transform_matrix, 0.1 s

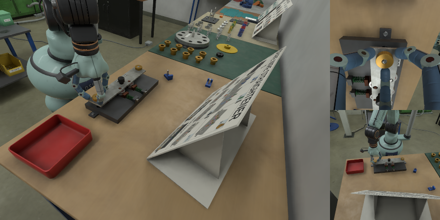R 303 -202 65, 0 0 -100, -90 44 0, 37, tips 0 -26 147, 23 13 146, -23 14 147. Base. Camera 650 -495 423, -26 68 -68, 88 45 12
matrix: -0.444 -0.896 -0.003 0.303 -0.896 0.444 0.002 -0.202 -0.001 0.003 -1.000 0.065; gripper: 0.037; thumb: 0.000 -0.026 0.147; index: 0.023 0.013 0.146; middle: -0.023 0.014 0.147
base: 0.000 0.000 0.000

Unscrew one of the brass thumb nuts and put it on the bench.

matrix: -0.442 -0.897 -0.003 0.303 -0.897 0.442 0.002 -0.202 -0.001 0.003 -1.000 0.065; gripper: 0.027; thumb: 0.000 -0.022 0.147; index: 0.019 0.010 0.147; middle: -0.019 0.011 0.147
